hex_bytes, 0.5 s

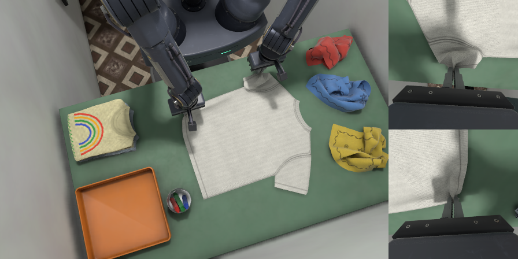R -31 954 317, -3 100 8, -96 0 -30, 4. L 229 936 465, -2 100 7, -96 0 -29, 4. Base. Camera 984, 0 97 25, 100 0 0

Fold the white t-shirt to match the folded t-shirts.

8E37FE6DE8076667FFF739BE7FC5C87F066C806F60800800800
